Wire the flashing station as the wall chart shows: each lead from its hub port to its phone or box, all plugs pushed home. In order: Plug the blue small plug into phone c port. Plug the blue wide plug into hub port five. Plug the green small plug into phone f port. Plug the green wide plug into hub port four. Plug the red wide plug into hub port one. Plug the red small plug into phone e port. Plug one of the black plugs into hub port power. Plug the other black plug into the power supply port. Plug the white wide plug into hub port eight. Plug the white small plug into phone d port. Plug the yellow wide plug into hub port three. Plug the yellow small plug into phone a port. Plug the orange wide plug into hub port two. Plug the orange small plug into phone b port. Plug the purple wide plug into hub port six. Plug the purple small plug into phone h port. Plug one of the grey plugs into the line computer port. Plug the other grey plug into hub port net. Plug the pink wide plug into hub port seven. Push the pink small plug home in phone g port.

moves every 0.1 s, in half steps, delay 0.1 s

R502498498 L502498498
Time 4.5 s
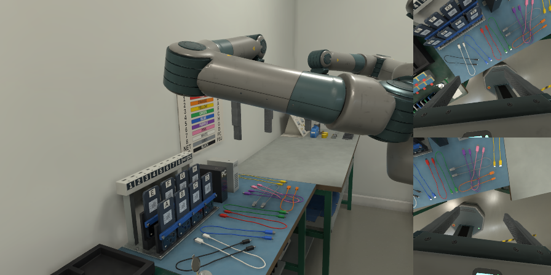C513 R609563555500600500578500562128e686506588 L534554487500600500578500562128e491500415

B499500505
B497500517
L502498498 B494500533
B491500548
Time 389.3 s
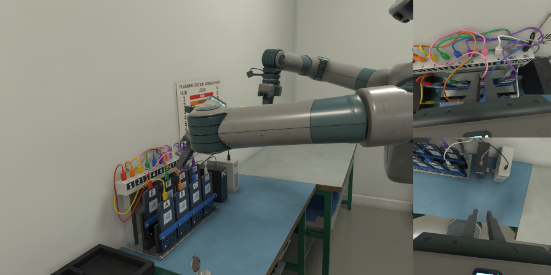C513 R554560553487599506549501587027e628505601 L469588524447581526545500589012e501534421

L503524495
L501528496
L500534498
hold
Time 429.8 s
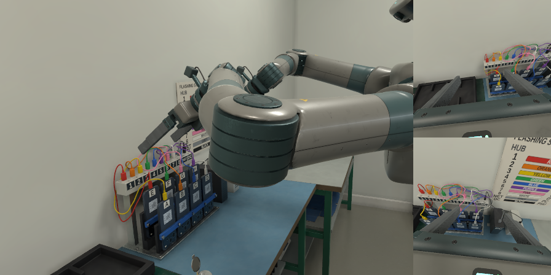C513 R507550534433562540552501586128e595497579 L463549454431560540550500587128e513523344

hold
hold
hold
hold
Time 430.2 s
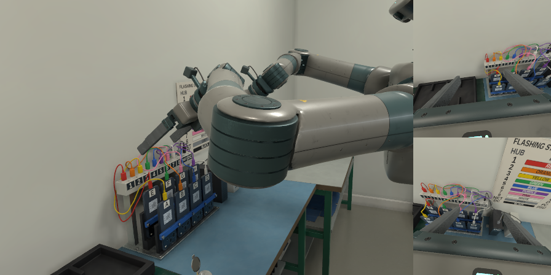C513 R508549534431560539549500587128e597496581 L463550454431560540550499587128e513523344

hold
hold
hold
hold
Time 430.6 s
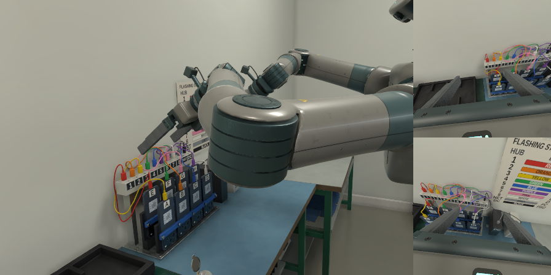C513 R508549535431560539549500587128e597496581 L463549454431560540550499587128e513523344

hold
hold
hold
hold
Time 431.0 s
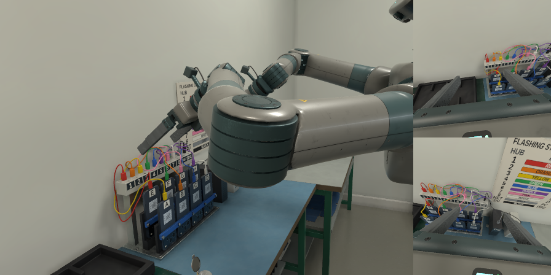C513 R508549534431560539549500587128e597496581 L463549454431560540550499587128e513523344

done
